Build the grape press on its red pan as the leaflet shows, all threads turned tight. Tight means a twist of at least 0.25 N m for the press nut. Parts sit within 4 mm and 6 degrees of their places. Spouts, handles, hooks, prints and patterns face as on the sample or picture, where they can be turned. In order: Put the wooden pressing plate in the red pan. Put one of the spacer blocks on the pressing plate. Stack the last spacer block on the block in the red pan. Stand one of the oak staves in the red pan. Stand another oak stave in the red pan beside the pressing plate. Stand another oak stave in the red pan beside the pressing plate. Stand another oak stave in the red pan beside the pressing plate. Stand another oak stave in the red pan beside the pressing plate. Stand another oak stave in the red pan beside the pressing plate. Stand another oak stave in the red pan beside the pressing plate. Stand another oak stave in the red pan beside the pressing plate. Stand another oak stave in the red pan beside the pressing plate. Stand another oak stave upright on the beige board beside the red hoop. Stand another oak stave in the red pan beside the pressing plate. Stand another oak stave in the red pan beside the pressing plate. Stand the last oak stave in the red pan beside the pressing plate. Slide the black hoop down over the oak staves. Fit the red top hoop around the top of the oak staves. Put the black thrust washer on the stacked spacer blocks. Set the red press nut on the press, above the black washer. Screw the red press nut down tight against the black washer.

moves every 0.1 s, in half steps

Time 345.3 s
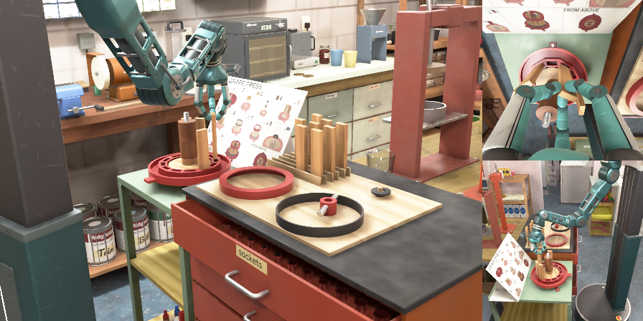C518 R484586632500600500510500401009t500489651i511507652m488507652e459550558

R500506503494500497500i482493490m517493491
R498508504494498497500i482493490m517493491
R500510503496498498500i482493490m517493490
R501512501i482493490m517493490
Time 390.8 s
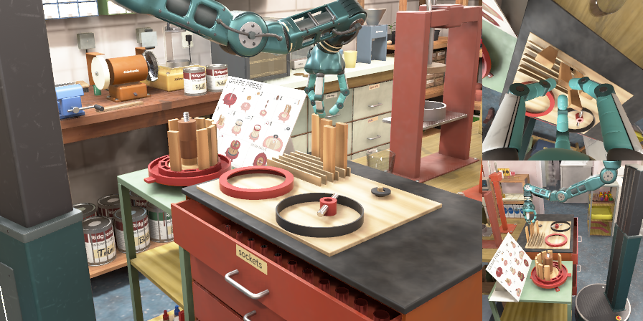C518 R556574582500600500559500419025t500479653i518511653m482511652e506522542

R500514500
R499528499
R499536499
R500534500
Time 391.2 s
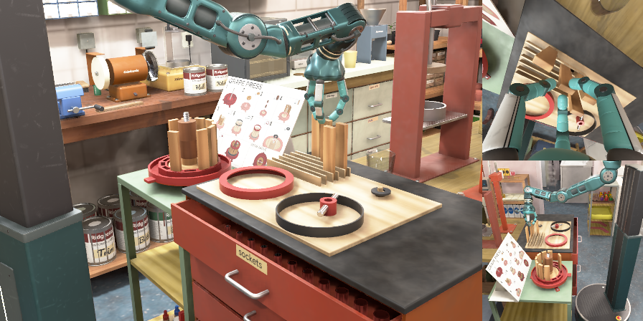C518 R556579582500600500559500419025t500479653i518511653m482511652e506523541

R500520500
R500506500
hold
hold
Rt500503500i497498500m502499500
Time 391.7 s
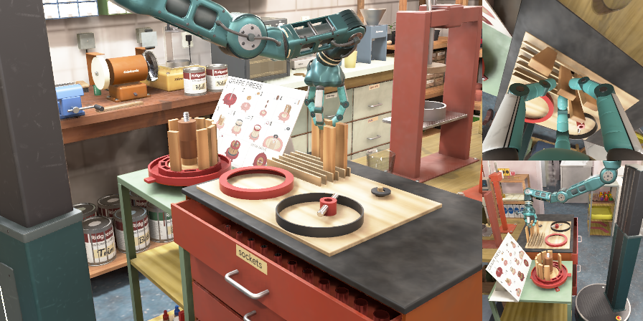C518 R556581582500600500559500419025t500479653i518511653m482510652e506523541

Rt500506500i495497500m504498500
Rm504497500
Rt500506500i495497500m504497500
Rt500506500i495497500m504497500
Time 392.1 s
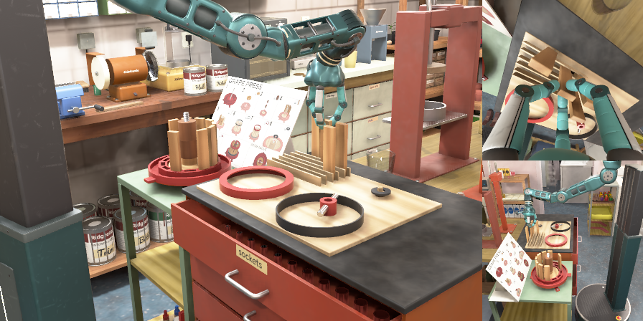C518 R556581582500600500559500419014t500486653i513508653m486508653e506523541

Rt500506500i495497500m505497500
Rt500503498i495497497m505497497
Rt500506495i488493492m511494493
Rt500511493i483490488m517491489
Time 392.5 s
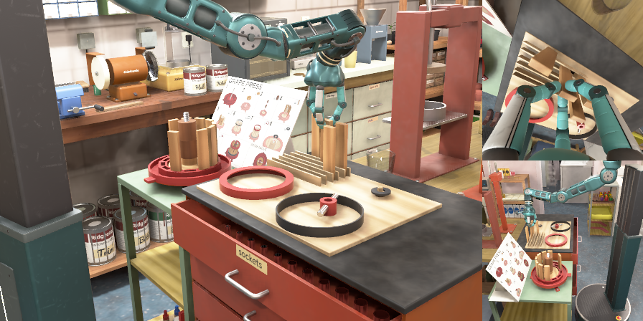C518 R556581582500600500559500419009t500489651i512507653m488507652e506523541

hold
R500496500
R500480500
R499462501501500499500t500509495m516491490
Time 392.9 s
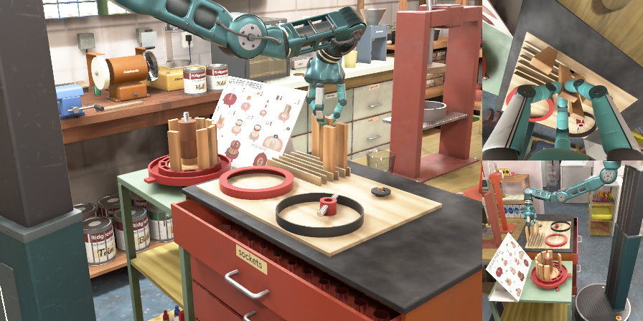C518 R556580582500600500559500419008t500489651i511507652m488507652e506523541

R494442500502500496500
R487434498503500492500
R480454499509500481500
R470484497513500472500
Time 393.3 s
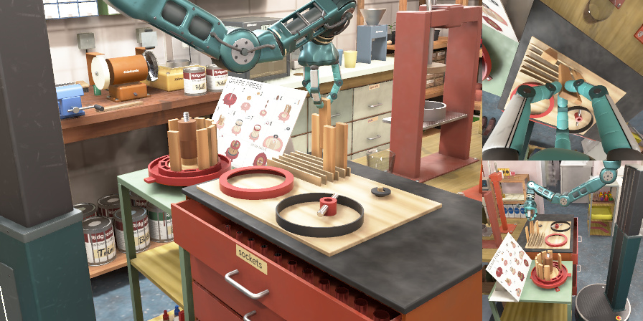C518 R553568582511599505559498419008t500489651i511507652m488507652e502529540

R449502495514500468500i483491489m516492490
R430506494516500470500
R407508493514500474500i483492489m516492490
R393508492512500481500t500509496i483492490m517492491
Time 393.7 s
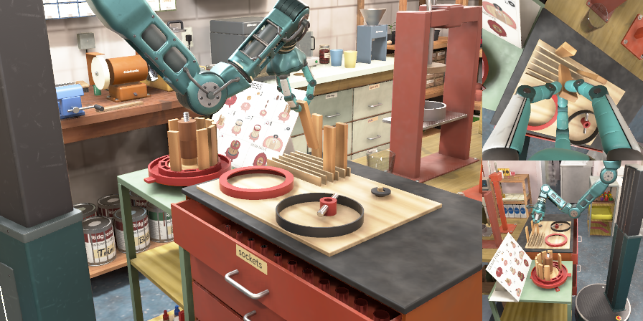C518 R537569580531594515558494419008t500490651i511507652m488507652e484550534

R387510492509500489500i483492490m517492491
R388510493507500496500i483492490m517492491
R390510495506500500500i483492489m517492490
R390508495504498504500i483492489m517492490
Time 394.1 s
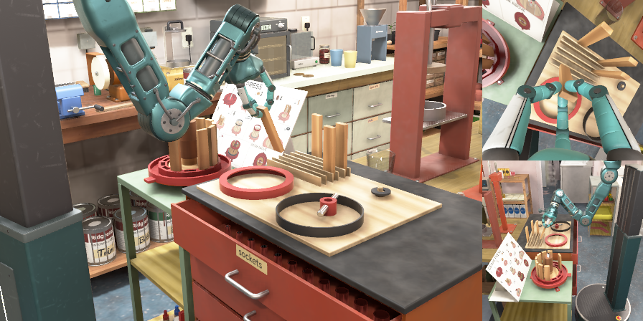C518 R516571579535592520558496419008t500489651i511507652m488507652e464561528

R390508500502498511500i482492489m517492490
R391510507501498516500i482492489m517492490
R393510519496498520500i482492490m517492490
R397510529492500524500i482492490m517493490
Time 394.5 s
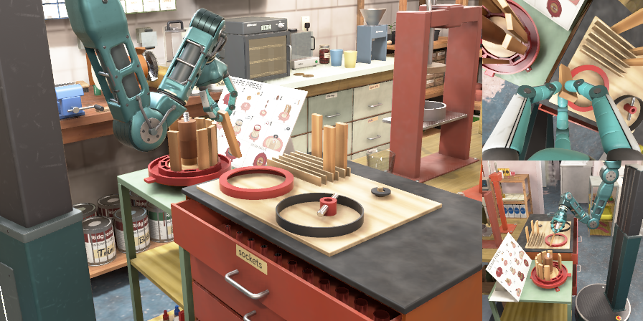C518 R489573581523595519559502419008t500489651i511507652m488507652e452565525

R402510543487500525500i482492490m517493490
R404510552485498528500i482492489m517493490
R407510558480500526500i482492489m517493490
R408510562479500522500i482493489m517493490
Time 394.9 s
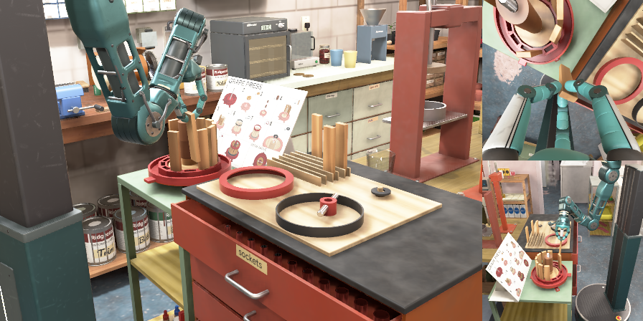C518 R468576592505600506558502419008t500489651i511507652m488507652e450564532

R408510565485500513500i482493489m517493490
R408510562491500508500i482493489m517493490
R406508561i482493489m517493490
R412510561t500508496i482493490m518493490
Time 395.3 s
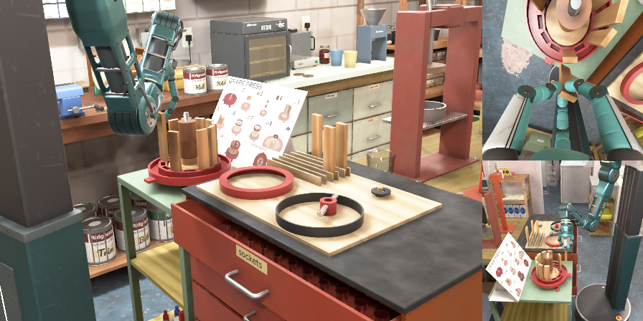C518 R447578605500600500558500419008t500489651i511507652m488507652e445562541

R456520567i482493490m518493490
R507532570i482493490m518493490
R531536552i482493489m518493490
R531534528i481493489m518494490
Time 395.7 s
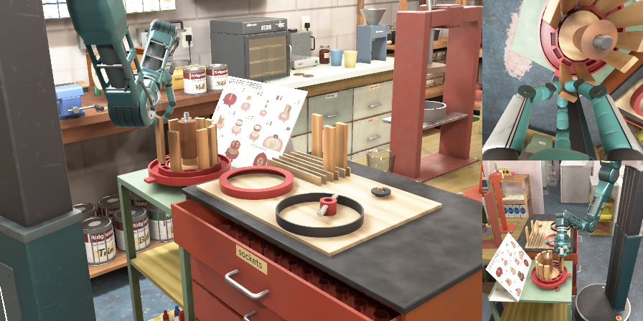C518 R446584617500600500558500419008t500489651i511507652m488507652e444560547

R519520509i481493489m518494490
Ri481493489m518494490
R501500499i481493489m518494490
Ri481493489m518494490
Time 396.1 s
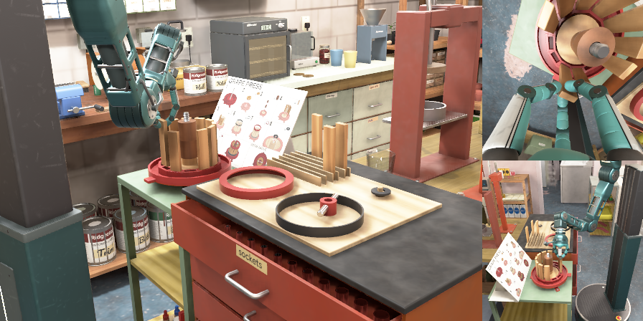C518 R448586618500600500558500419008t500489651i511507652m488507652e445560547

Ri481493489m518494490
Ri481493489m518494490
Ri481493489m518494490
Ri481493489m518494490
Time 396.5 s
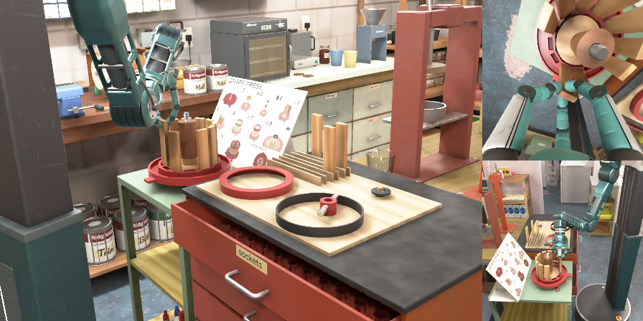C518 R449586619500600501558500419008t500489651i511507652m488507652e445560547

Ri481493489m518494490
Ri481493489m518494490
Ri481493489m519494489
R499504501496498498500i481493489m519494489
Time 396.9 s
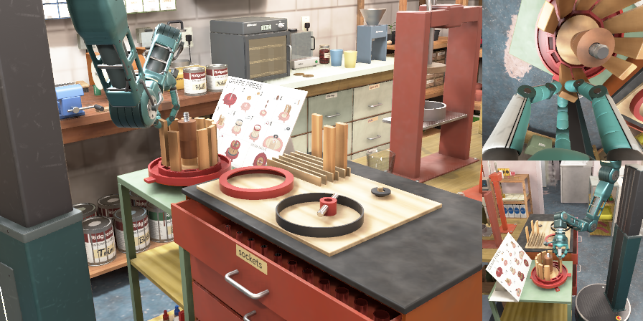C518 R449586618500600501558500419008t500489651i511507652m488507652e445560547

R497508503494498497500i481493488m519494489
R497508503496498498500t500507496i481494488m519494489
R497510503i481494489m518494489
R499510501i481494490m518494490
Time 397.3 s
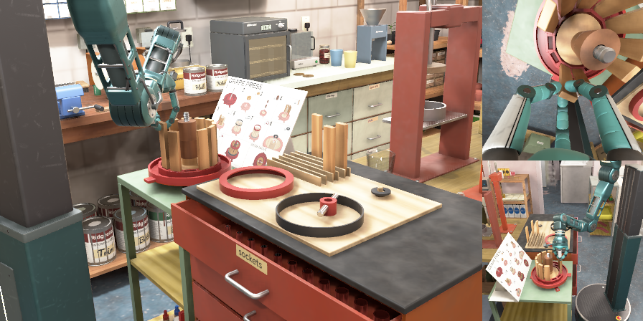C518 R448589619501600497559497420008t500489651i511507652m488507651e445559548

R499510499499500499500i481494490m518494490
R500510500i481494489m519494490
R500512500i480493489m519494490
R500512500t500507497i480493489m519494490
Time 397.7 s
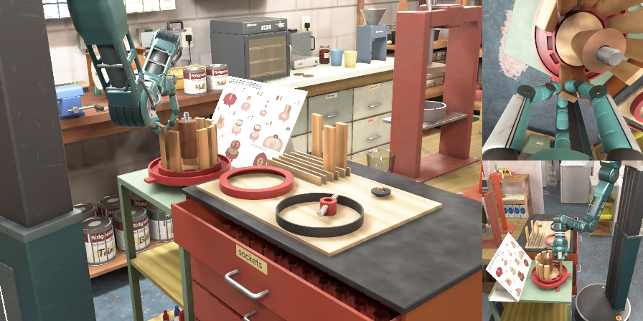C518 R448591619502600497559496420008t500489651i511507652m488507652e444559548

R500510500i480493489m519494490
R500510500i481494489m519494489
R501510499i481494489m519494489
R501506499i480494489m519494489
